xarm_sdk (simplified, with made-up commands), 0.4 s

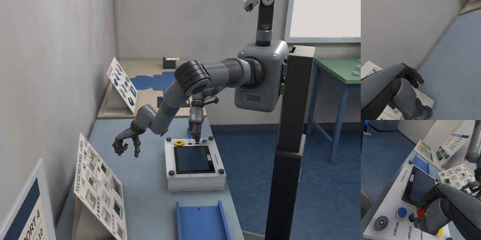R 322 -1 118, 2 5 -100, -17 98 4, 20, tips 16 30 123, 25 67 125, 6 65 124, -14 43 56. L 520 329 152, -1 1 -100, -100 0 1, 57, tips 16 -10 124, 27 -83 125, 6 -83 125, -13 -40 66. Base. Camera -180 1557 928, 32 -85 -41, -93 -36 1
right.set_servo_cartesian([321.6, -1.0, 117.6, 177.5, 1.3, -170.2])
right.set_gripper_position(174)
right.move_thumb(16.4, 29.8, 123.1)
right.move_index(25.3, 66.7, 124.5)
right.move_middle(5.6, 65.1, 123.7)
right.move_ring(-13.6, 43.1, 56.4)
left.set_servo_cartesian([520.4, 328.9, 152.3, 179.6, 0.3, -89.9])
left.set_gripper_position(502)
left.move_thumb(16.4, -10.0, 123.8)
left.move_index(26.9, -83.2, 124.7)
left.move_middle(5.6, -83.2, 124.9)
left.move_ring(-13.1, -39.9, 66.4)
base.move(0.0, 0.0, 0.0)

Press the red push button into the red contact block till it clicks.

right.set_servo_cartesian([322.1, -0.9, 117.7, 177.4, 1.3, -170.3])
right.set_gripper_position(42)
right.move_thumb(18.4, 41.8, 120.1)
right.move_index(24.3, 57.0, 121.9)
right.move_middle(5.6, 60.2, 122.2)
right.move_ring(-13.5, 42.8, 56.4)
left.set_servo_cartesian([521.3, 330.3, 151.6, 179.6, 0.3, -89.9])
left.set_gripper_position(506)
left.move_thumb(16.4, -10.1, 123.8)
left.move_index(26.4, -83.7, 124.7)
left.move_middle(5.6, -83.6, 124.9)
left.move_ring(-13.2, -40.0, 66.3)
